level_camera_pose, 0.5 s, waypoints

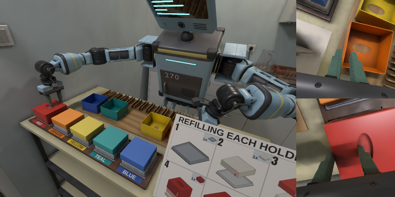R -518 452 707, 2 100 -1, -47 0 -88, 47. L 210 405 456, -41 90 14, 32 0 95, 16. Base. Camera 1339, 3 49 87, 100 -5 0
R371613427502600499453500412047 L552601364459590514532500595016 B500500500

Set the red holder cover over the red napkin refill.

R371613427502600499453500412057 L553601364
